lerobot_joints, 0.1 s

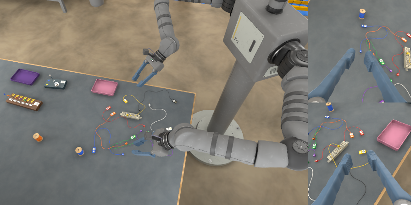R joints 91 40 -112 120 44 -73 -68, 606 -102 127, 77 18 -61, 24 -97 1, 36. L joints 90 56 -102 95 -119 37 15, 711 268 158, 67 -33 -66, -43 -90 0, 22. Camera 730 610 1016, -16 -52 -84, -95 31 -2
{"right_j1.pos": 91.2, "right_j2.pos": 39.9, "right_j3.pos": -111.8, "right_j4.pos": 120.3, "right_j5.pos": 43.9, "right_j6.pos": -73.1, "right_j7.pos": -67.6, "right_grip.pos": 29, "left_j1.pos": 90.0, "left_j2.pos": 56.3, "left_j3.pos": -101.5, "left_j4.pos": 94.9, "left_j5.pos": -119.1, "left_j6.pos": 37.2, "left_j7.pos": 15.1, "left_grip.pos": 18}

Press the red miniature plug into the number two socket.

{"right_j1.pos": 89.3, "right_j2.pos": 34.4, "right_j3.pos": -111.8, "right_j4.pos": 114.4, "right_j5.pos": 38.4, "right_j6.pos": -62.8, "right_j7.pos": -74.5, "right_grip.pos": 29, "left_j1.pos": 90.9, "left_j2.pos": 55.2, "left_j3.pos": -99.9, "left_j4.pos": 97.4, "left_j5.pos": -144.0, "left_j6.pos": 52.3, "left_j7.pos": 41.7, "left_grip.pos": 18}
